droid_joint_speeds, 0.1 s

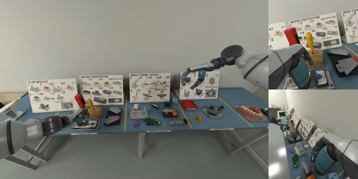R joints 90 74 -73 94 123 -71 -20, 615 -386 346, -29 30 -91, 72 69 0, 34, tips 21 31 153, 30 86 154, 6 86 154. L joints 66 82 -88 123 19 -31 97, 559 340 77, 17 -36 -92, -98 -17 -12, 11, tips 24 -36 133, 26 -80 135, 9 -55 93. Torso joints 553. Base. Camera 135 -3 687, 79 -3 -61, -4 -100 0

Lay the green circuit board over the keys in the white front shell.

[0.00, 0.00, 0.00, 0.00, 0.00, 0.00, 0.00, 0.71, 0.000, 0.000, 0.000, 0.000, 0.000, 0.000, 0.000, 0.000, 0.000, 0.08, 0.10, 0.03, 0.13, 0.17, -0.05, -0.13, 0.91, 0.000, 0.000, 0.000, 0.000, 0.000, 0.000, 0.000, 0.000, 0.000, 0.000, 0.000, 0.000, 0.00]
